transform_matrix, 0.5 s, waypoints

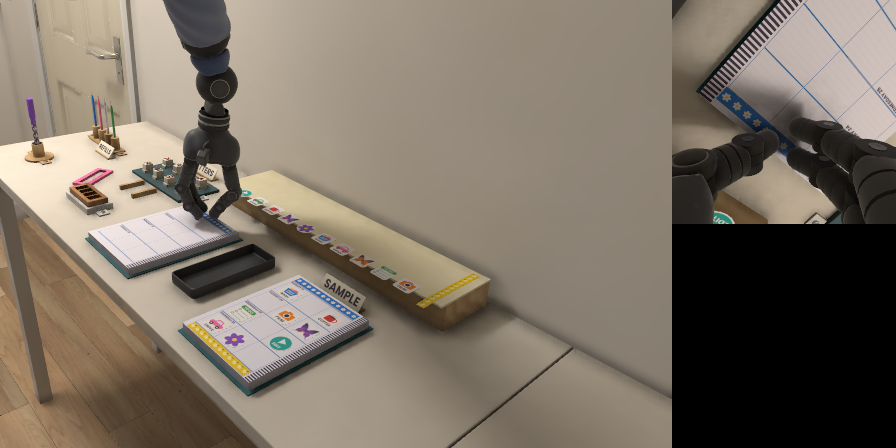R 801 14 -8, -8 8 -99, -76 64 11, 7, tips 0 -16 177, 15 13 178, -15 14 178. Camera 380 -1062 530, 51 74 -44, 84 -55 5
matrix: -0.644 -0.760 -0.083 0.801 -0.765 0.640 0.078 0.014 -0.006 0.113 -0.994 -0.008; gripper: 0.007; thumb: 0.000 -0.016 0.177; index: 0.015 0.013 0.178; middle: -0.015 0.014 0.178

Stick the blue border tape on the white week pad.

matrix: -0.573 -0.815 -0.088 0.801 -0.820 0.568 0.072 0.007 -0.009 0.113 -0.994 -0.013; gripper: 0.006; index: 0.015 0.014 0.178
